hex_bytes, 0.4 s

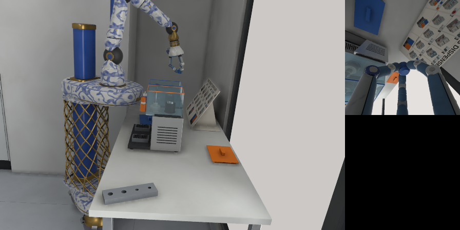R 64 271 1668, 26 97 -1, 97 -26 4, 20, tips 0 -15 145, 18 9 146, -17 9 146. Base. Camera 1349, 3 32 95, 100 -9 0

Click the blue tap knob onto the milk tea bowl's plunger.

800800800800800800F758008008008008008008008008006E4438806
